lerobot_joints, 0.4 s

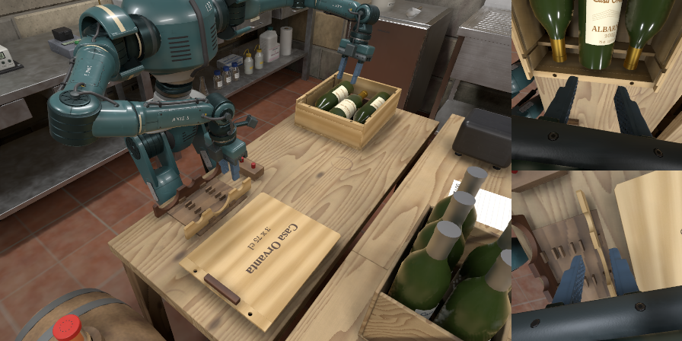R joints 86 46 -104 121 80 -70 -10, 366 -133 929, 0 12 -99, 100 -7 0, 32. L joints 84 83 -86 95 -76 88 95, 397 441 1013, -4 -25 -97, 99 -11 -1, 47. Torso joints 452. Base. Camera 887 -653 1537, -49 60 -63, 77 64 0
{"right_j1.pos": 85.9, "right_j2.pos": 45.9, "right_j3.pos": -103.9, "right_j4.pos": 121.0, "right_j5.pos": 80.2, "right_j6.pos": -70.2, "right_j7.pos": -10.0, "right_grip.pos": 29, "left_j1.pos": 84.3, "left_j2.pos": 83.2, "left_j3.pos": -86.0, "left_j4.pos": 94.8, "left_j5.pos": -76.0, "left_j6.pos": 87.5, "left_j7.pos": 94.6, "left_grip.pos": 42, "t1.pos": 451.7, "forward.pos": 0.0, "left.pos": 0.0, "turn_left.pos": 0.0}

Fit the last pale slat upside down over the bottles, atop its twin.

{"right_j1.pos": 85.2, "right_j2.pos": 43.5, "right_j3.pos": -105.6, "right_j4.pos": 119.6, "right_j5.pos": 78.8, "right_j6.pos": -68.0, "right_j7.pos": -12.8, "right_grip.pos": 29, "left_j1.pos": 82.2, "left_j2.pos": 75.4, "left_j3.pos": -82.6, "left_j4.pos": 87.9, "left_j5.pos": -54.1, "left_j6.pos": 91.1, "left_j7.pos": 84.1, "left_grip.pos": 29, "t1.pos": 452.7, "forward.pos": -0.1, "left.pos": 0.0, "turn_left.pos": 0.0}
